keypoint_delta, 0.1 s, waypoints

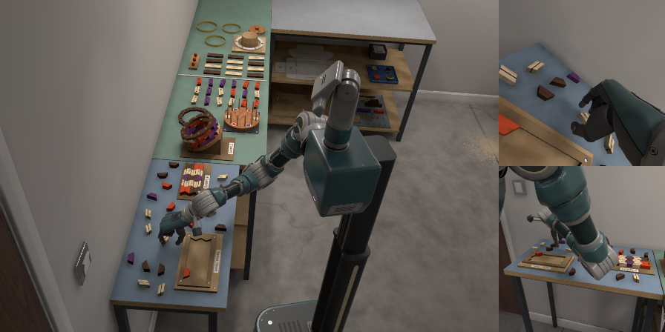R -202 1364 1101, -9 100 1, -100 -9 -2, 18, tips 15 24 124, 15 70 126, 7 43 73, -10 41 64, -21 39 57. Base. Camera 1433, 4 67 74, 100 -5 0

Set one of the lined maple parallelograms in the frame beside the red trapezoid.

R456500569506501500497501499t500500500i500500500m500500501r500500501l500500502 B500501500
